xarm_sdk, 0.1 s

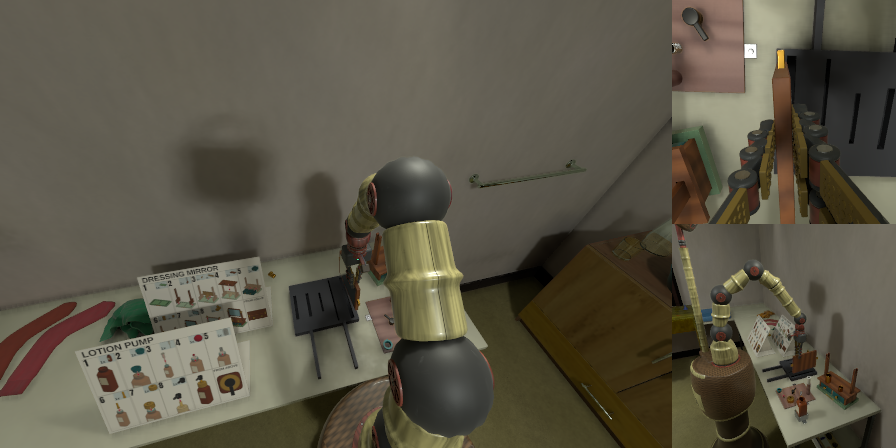R 479 -220 207, -1 1 -100, 26 97 1, 13. Base. Head -33 43. Camera 48 143 1016, 61 -40 -68, -55 -84 0
arm.set_servo_cartesian([479.2, -220.4, 206.7, 179.5, -0.7, 165.0])
arm.set_gripper_position(82)
base.move(0.0, 0.0, 0.0)
head.move(-33.2, 42.9)

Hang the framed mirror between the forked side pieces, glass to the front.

arm.set_servo_cartesian([479.7, -255.7, 249.5, 179.7, -0.2, 175.6])
arm.set_gripper_position(0)
base.move(-0.1, -0.2, 0.0)
